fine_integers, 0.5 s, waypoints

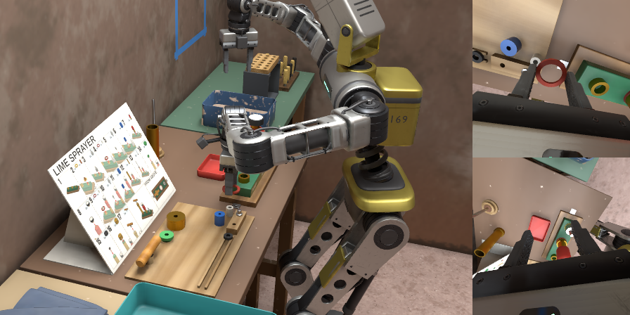R 334 -335 292, 0 0 -100, -97 -23 0, 64. L 360 43 85, 0 0 -100, -24 -97 -1, 48. Base. Camera 444 1630 1021, -5 -88 -47, -100 4 4
33420,-33475,29211,24664,-19458,6,6358,35982,4274,8515,-31131,3803,-58,4788,0,0,0

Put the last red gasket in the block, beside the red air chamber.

33413,-33480,29214,24672,-19458,2,6358,32083,-4514,9656,-31063,4624,-31,4394,-9,-3,-2
